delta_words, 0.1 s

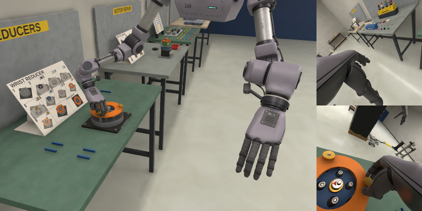R -291 596 1060, 0 100 0, 71 0 -70, 30, tips 15 24 125, 22 69 125, 5 69 125, -11 40 66, -27 37 59. L 251 392 474, 0 100 0, 57 0 82, 96, tips 15 12 123, 26 -105 124, 5 -106 125, -16 -106 122, -40 -102 103. Base. Camera 692, 1 46 89, 100 -3 0

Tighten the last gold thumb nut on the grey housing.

R right 0 tipaway 0 close 7t500505500i500497500m500496500r500500500l500500500 B500500500
